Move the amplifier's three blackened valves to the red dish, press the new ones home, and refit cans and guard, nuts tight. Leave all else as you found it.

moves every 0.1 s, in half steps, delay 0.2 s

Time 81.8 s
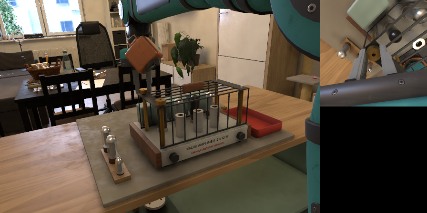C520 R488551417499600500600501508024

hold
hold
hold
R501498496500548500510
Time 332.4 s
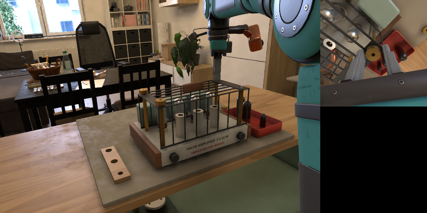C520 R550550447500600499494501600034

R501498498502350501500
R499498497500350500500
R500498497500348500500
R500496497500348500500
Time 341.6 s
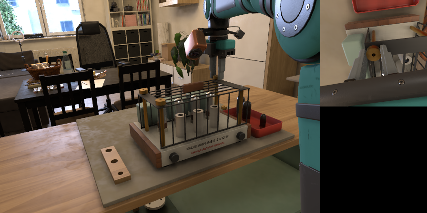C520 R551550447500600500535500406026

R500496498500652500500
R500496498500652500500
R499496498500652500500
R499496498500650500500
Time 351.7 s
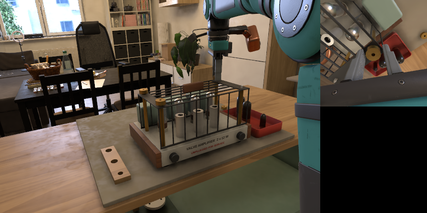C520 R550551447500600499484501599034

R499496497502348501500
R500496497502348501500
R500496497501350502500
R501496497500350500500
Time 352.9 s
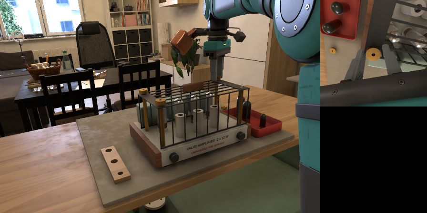C520 R550550447500600500455500411034

R500498498498348500500
R500496498498348500500
R499496498500356500500
R499496497500396500500
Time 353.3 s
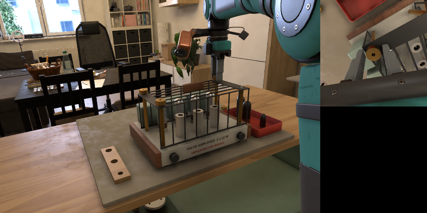C520 R550551447500600500536500407034

R500496497500442500500
hold
R500498497
hold
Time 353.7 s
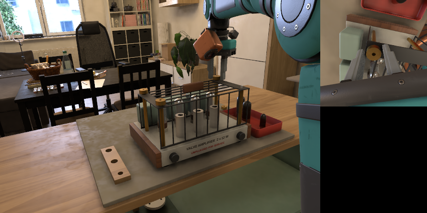C520 R550550447500600500580500440034

R500498497500500500500
hold
R500496497
R500496497500524500478
R500496497500568500500
R500496497500610500500
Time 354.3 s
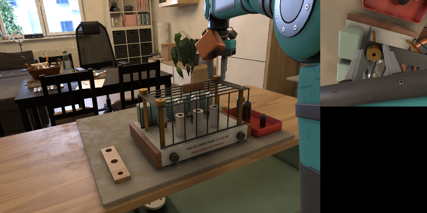C520 R550551447500600500580500440032

R500498497500636500500
R500498497500646500500
R499498497500648500500
R501498498500650500500
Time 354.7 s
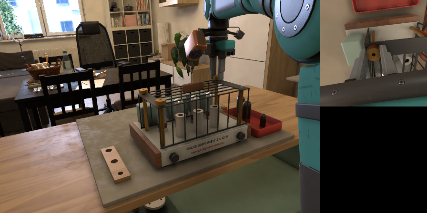C520 R551551447500600500535500406024

R500498498500650500500
R500498498500650500500
R499498498500648500500
R501498497500648500500
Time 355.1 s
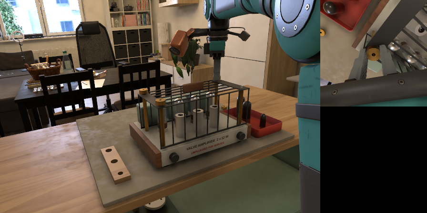C520 R551551447500600500455500411024

R500498497500648500500
R499498497500650500500
R499498497500650500500
R500498498500650500500
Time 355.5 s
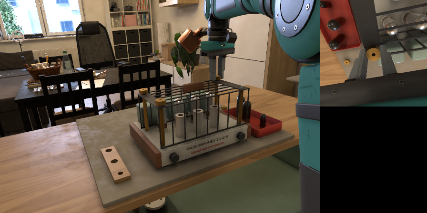C520 R550551446500600500404500472024

R500498498500648500500
R500498498500648500500
R501498497500648500500
R500498497500650500500
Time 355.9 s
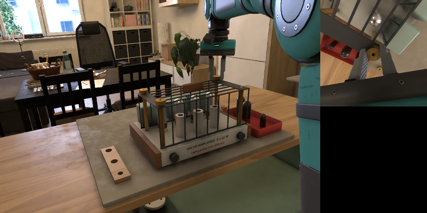C520 R550551446500600500414500552024

R500498497500650500500
R499498497500626500500
R501498498500582500500
hold
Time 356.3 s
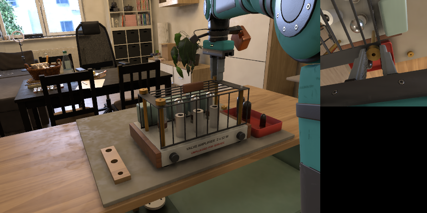C520 R550551447500600500479500598024

hold
hold
R500498498500506500500
hold
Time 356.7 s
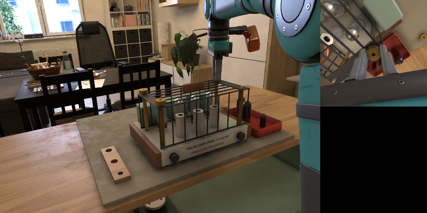C520 R550551447500600500502500600025

hold
R500498498500504500513
hold
hold
R500496496
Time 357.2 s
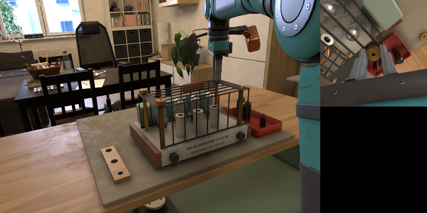C520 R550551447500600500504500600038

R500490496
R500470496500494500500
R502446502500488500500
R513438525500476500500
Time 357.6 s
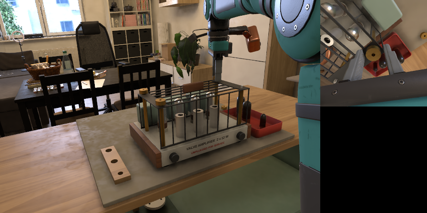C520 R550550447500600500505500600038

R525450555500468500500
R537496580500462500500
R543542595500460500500
R544576595500460500500
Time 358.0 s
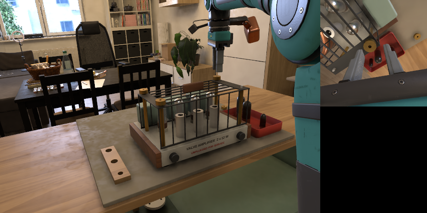C520 R553542451500600500492500600038

R543592594502460500500
R543598592502460500500
R543600591502460501500
R541602590502460501500
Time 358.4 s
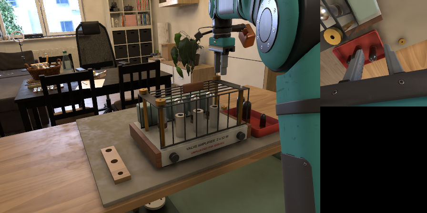C520 R559554467500600499470500595038

R541602590502460501500
R539602585502460501500
R538600577501460498500
R527590559501458498500
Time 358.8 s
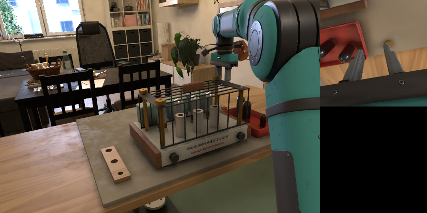C520 R566570482499600500449500586038

R519576540501460498500
R509548520502472501500
R505524507
hold
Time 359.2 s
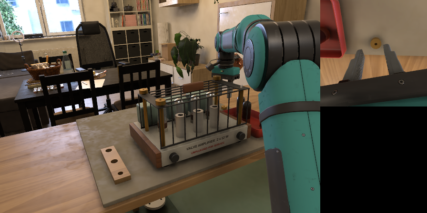C520 R570585491500600499431501573038

hold
hold
R500510497501488499500
R500522497501478499500
